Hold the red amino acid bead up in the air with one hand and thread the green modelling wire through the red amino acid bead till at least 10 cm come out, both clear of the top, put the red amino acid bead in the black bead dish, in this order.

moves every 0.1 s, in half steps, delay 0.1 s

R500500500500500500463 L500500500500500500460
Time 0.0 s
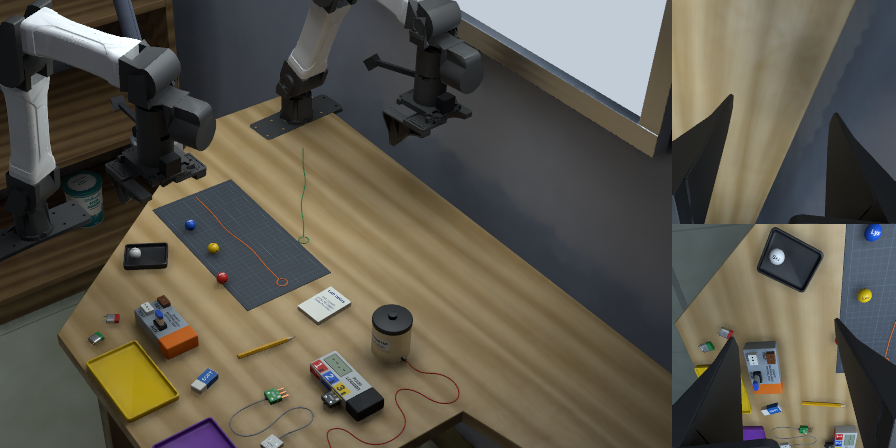C539 R430776609499600501578500563075 L542784662498600502578500563075

R506504497 L492502497500502500460
R514510495500502500500 L478506491500508500460
R531520490500504500500 L454514483503516500469
R552532482500508500500 L427520472504526499500
R569542474499508499500 L406524464504534499500
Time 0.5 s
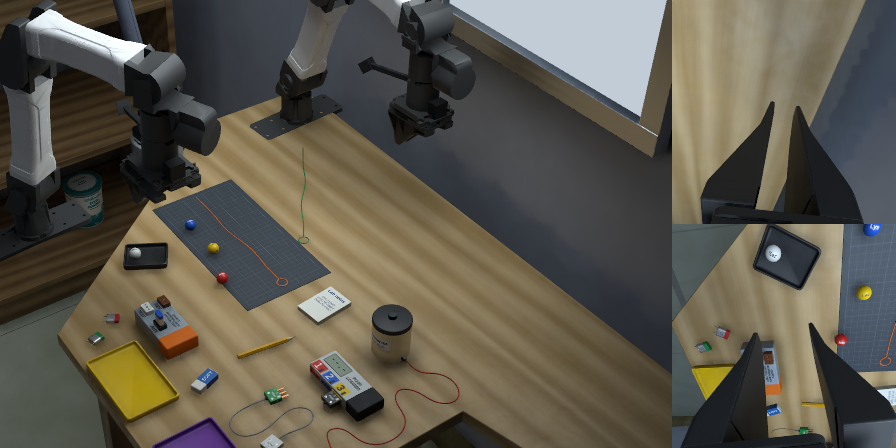C539 R433779608499600501578500562038 L537786660498600503581500558016

R579550470499510499500 L397526460504538499500
R583554472499510499500 L394528457504538499500
R586556472499512499500 L391528457503538497500
R583558472500510500500 L393532458506538497500
R577562474500510500500 L397540460506538497500
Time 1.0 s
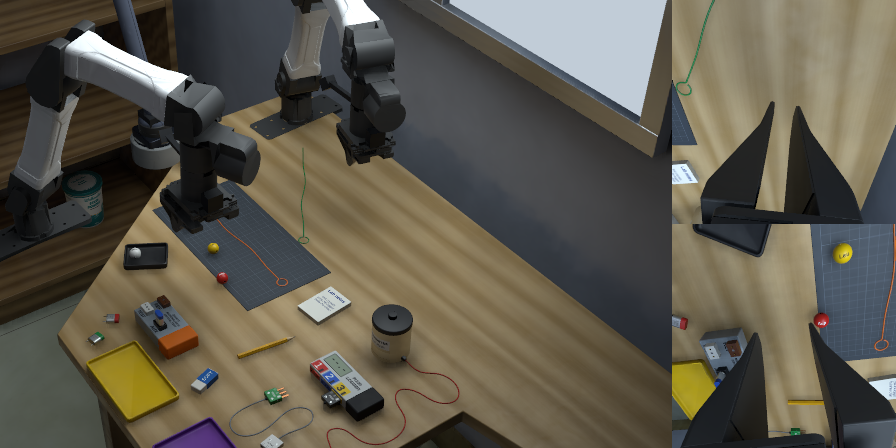C539 R448788602500600501582500557038 L518791651500600505593498536016

R563566477499508501500 L408554466507534499500
R550568483499506501500 L422564472506526500500
R536560489 L443564480504518499500
R523546492500504500500 L462554486503512497500
R516528493 L479536492501508499500
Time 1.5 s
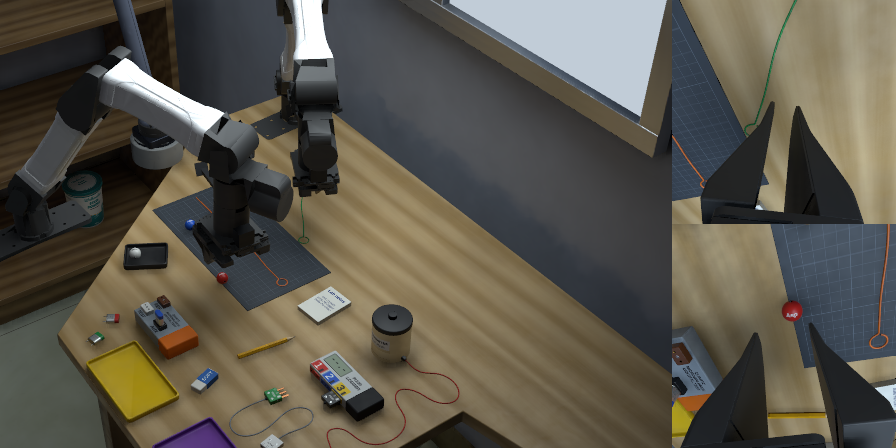C539 R461803598500600500586500552038 L498803644502600508599497513016

R509516497
hold
L499506501
hold
R499514501500500500500 L497512511500502500500
R496524504500502497500 L491522525496506501500
R493534507502504496500 L488532531494508503500
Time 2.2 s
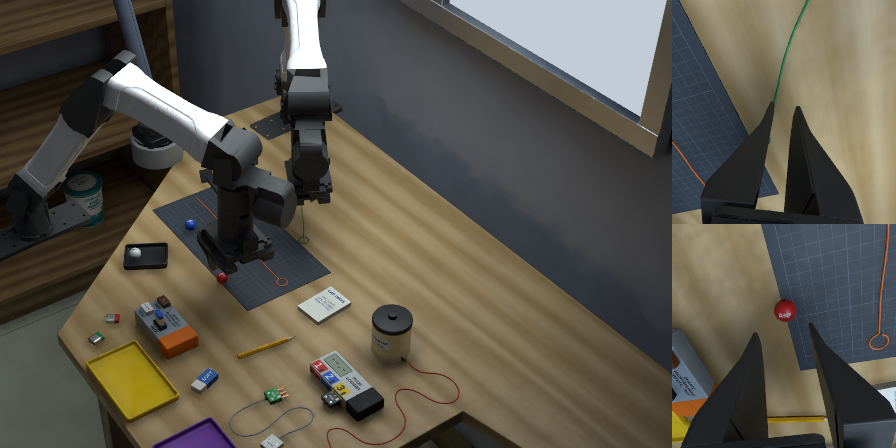C539 R462805597501600500586499551038 L496806643502600508599497510016

R491538508502504493500 L488536525494508503500
R494536505500504492500 L492536515
R497532503 L497534508496502501500
R500528500 L498530504497502500500
R501522499 L497526503
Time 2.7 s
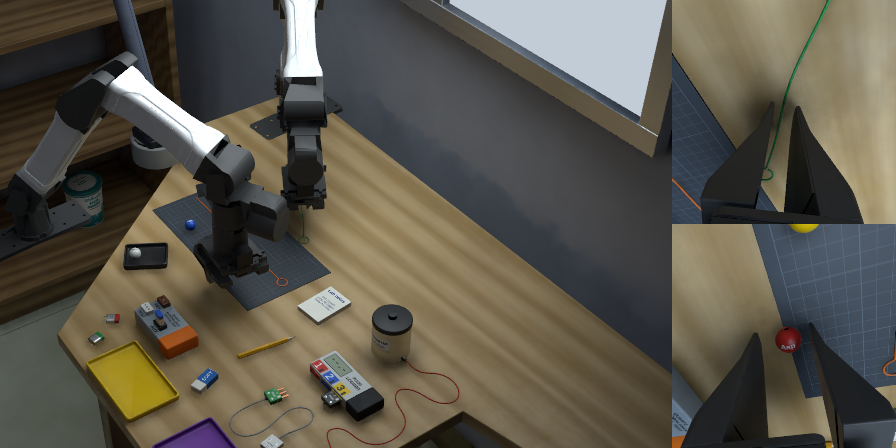C539 R461813598504600501587496549038 L495814648501600505600499507016

R501514499 L497524503501502501500
R500514497500502497462 L497530503501500501484
L498532504
hold
R492514497498500504500
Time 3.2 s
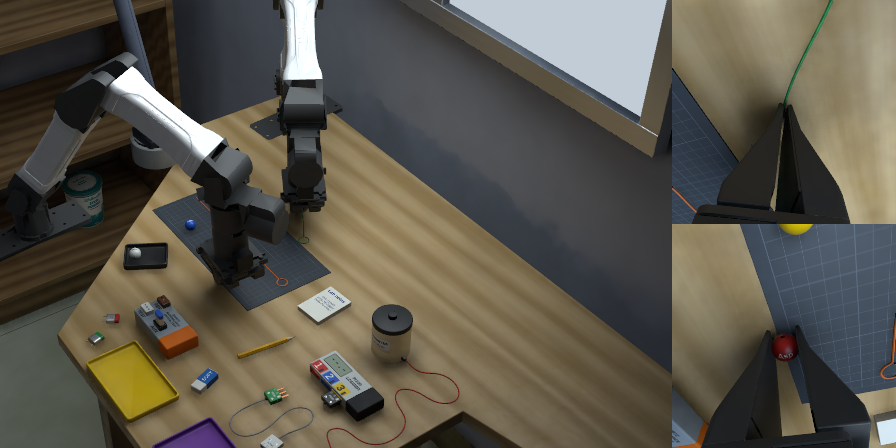C539 R462815598507600501587493549019 L495815648501600504600498507000

L496532504504502502500
L497532506
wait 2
R490506498 L494522500503500503500
R486496500499500501500 L492512497503498506500
R479478504 L488492487501496510500
R473458509497496497500 L482472475497492514500
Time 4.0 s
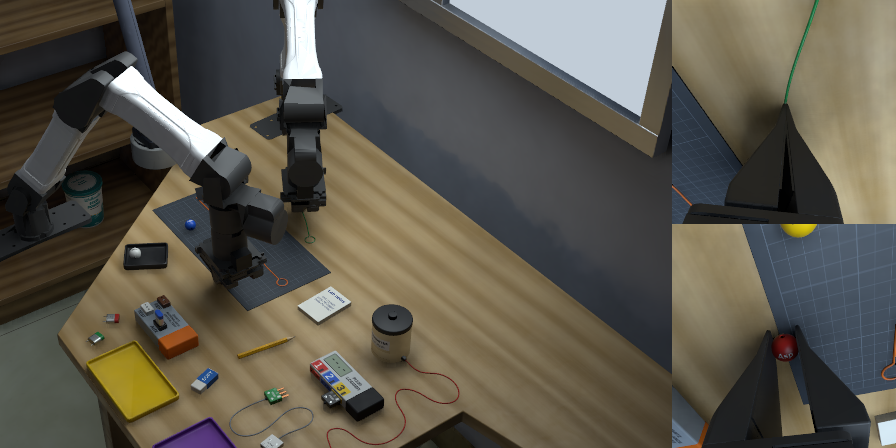C539 R461814599506600501587494549018 L494815648500600504600499507000

R464442511496496493500 L481454463494490517500
R451436521495494488500 L480448455494488520500
R431442534496492484500 L475446450492484524500
R411450545498490483500 L470444441489482529500
R398458552499490482500 L464448432485480533500
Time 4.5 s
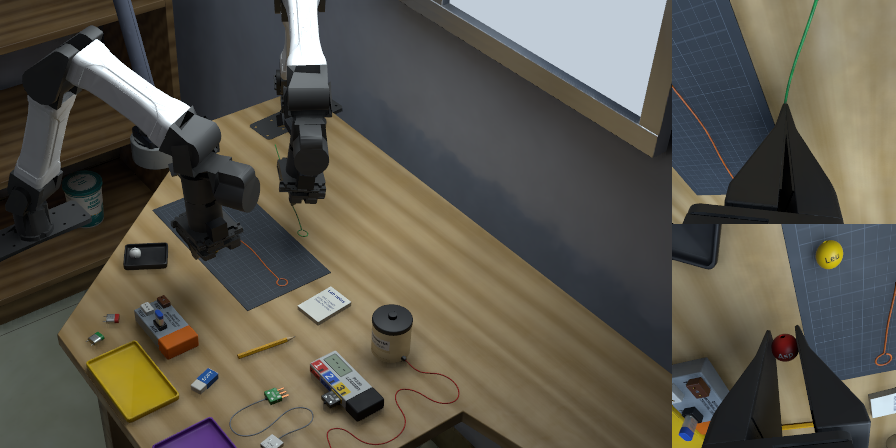C539 R451803604513599500584489553018 L490805640486599499598514515000

R395462554499490482500 L460452425483478538500
R393466556501490480500 L459458424483478538500
R393468556499490479500 L457458422484478539500
R396470553501490480500 L457460422483480538500
R403474549499490482500 L458458419483480538500
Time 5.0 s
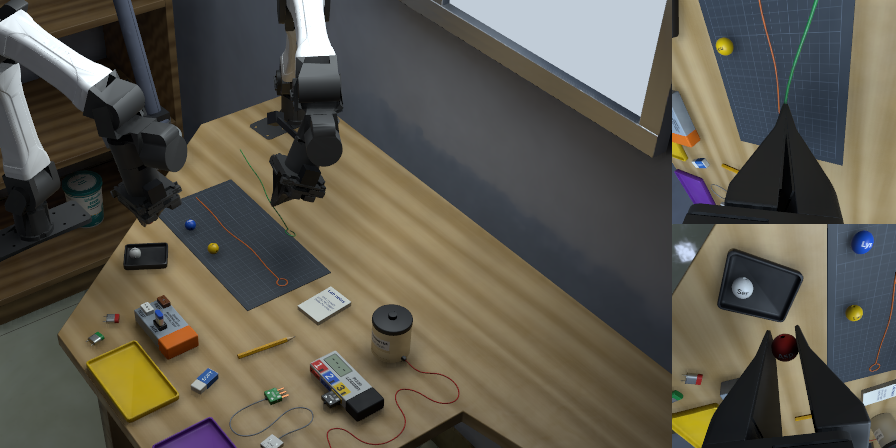C539 R428794615527596500578478559018 L481795624462591483587542526000

R424480541500492486500 L458460419480480538500
R444488531499494490500 L459460418476480536500
R468494519 L460460417475480534500
L463460414473480533500
R494500503501498499500 L463464417473482533500
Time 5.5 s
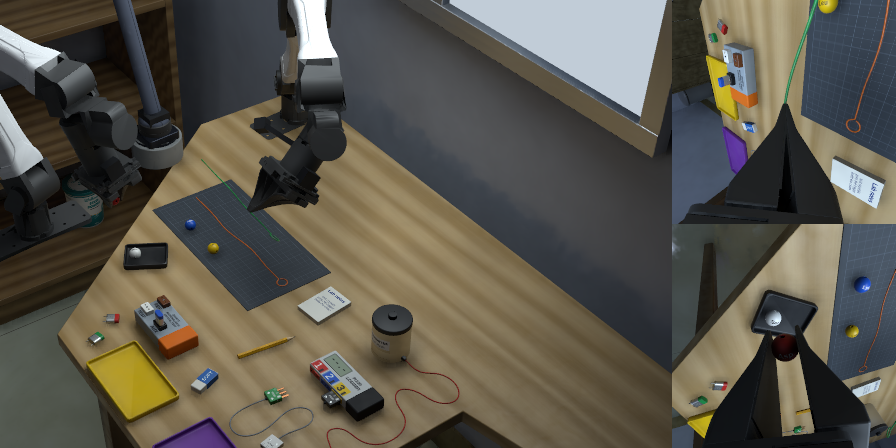C539 R415790622535594501573472562018 L471786607443574463568567529000

L460466419473482533500
L460470425475484532500
L461472429478484532500
L469476444482488525500
L476482460487492518500
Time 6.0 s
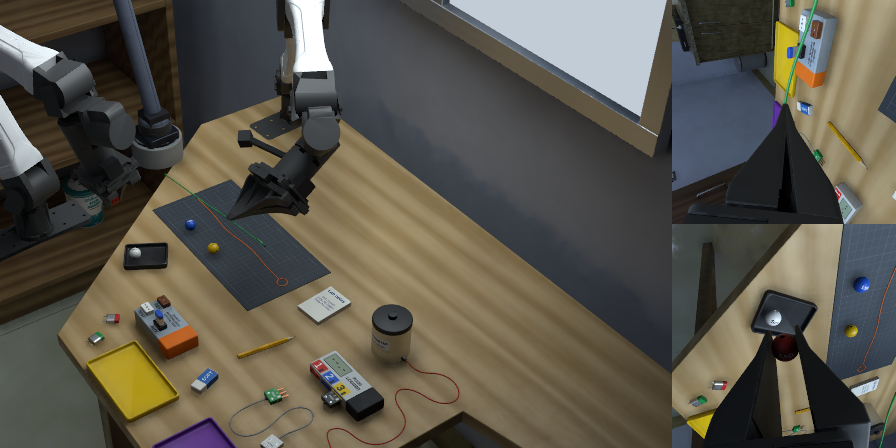C539 R415790622535594501573472563018 L464778590435550442547586521000

L485490478
hold
L496502498500500503500
hold
hold
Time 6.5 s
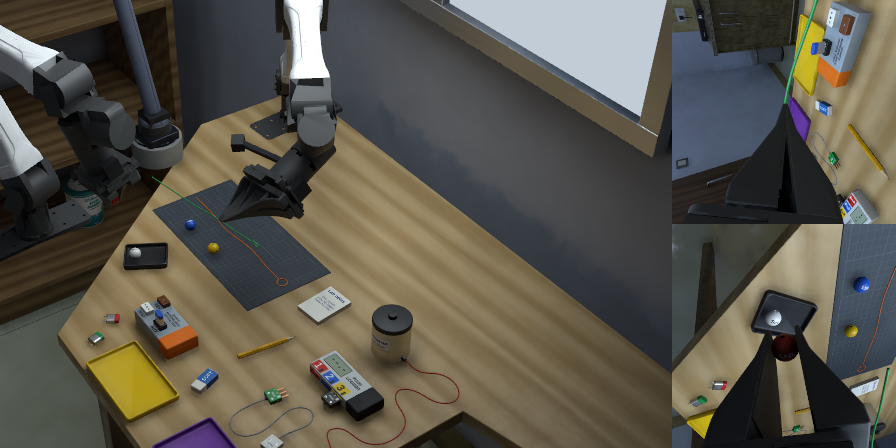C539 R415790622535594501573472563018 L462775586435543438541589519000

hold
hold
R505496512504498504500
R515490519507498507500
R533480529512496510500
